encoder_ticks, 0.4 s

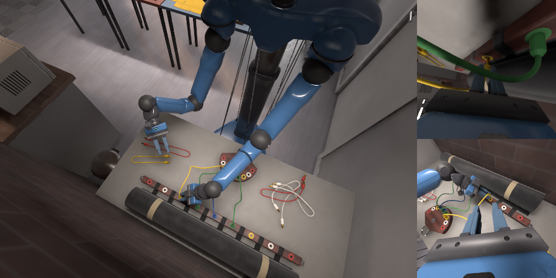R joints 25 20 118 52 -104 139, 571 -256 271, 58 58 -58, 71 -71 0, 27. L joints -20 40 50 34 -57 -51, 703 -119 71, 35 -62 -70, 87 49 0, 14. Torso joints 676. Base. Camera 772 80 1080, -38 -20 -90, -43 90 -1
2333,2273,3385,2642,869,3629,27,1822,2504,2612,2430,1398,1470,14,676,0,0,2048

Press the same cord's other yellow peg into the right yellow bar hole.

2332,2274,3384,2642,869,3629,27,1822,2509,2589,2436,1413,1459,0,676,0,0,2048
